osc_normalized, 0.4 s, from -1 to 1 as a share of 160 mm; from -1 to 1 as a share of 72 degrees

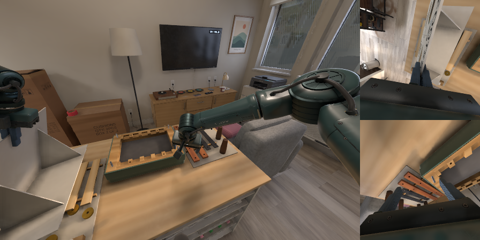R 538 -24 172, 40 0 -92, 18 98 8, 96. L 412 547 320, -15 34 -93, 37 -85 -37, 3. Base. Camera 120 1 583, 86 1 -52, 1 -100 0

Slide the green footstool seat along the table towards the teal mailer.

[0.069, 0.578, -0.046, -0.009, -0.133, 0.162, -0.74, 0.000, 0.000, 0.000, 0.000, 0.000, 0.000, 0.92, 0.000, 0.000, 0.000]
